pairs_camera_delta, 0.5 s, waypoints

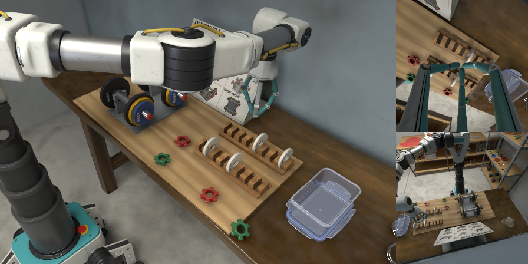R 185 -58 1011, -1 75 66, 70 48 -53, 5, tips 0 -12 197, 6 3 196, -6 3 196. Base. Camera 797, 0 -75 -66

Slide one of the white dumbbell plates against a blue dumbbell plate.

position x=+31 y=+55 z=+30 rotation rx=-0.1 ry=+0.4 rz=-0.5 grip=+16 thumb thumb_x=+0 thumb_y=-4 thumb_z=+2 index index_x=+8 index_y=+5 index_z=+4 middle middle_x=-8 middle_y=+5 middle_z=+3 | base forward=+0 left=+0 turn_left=+0.0
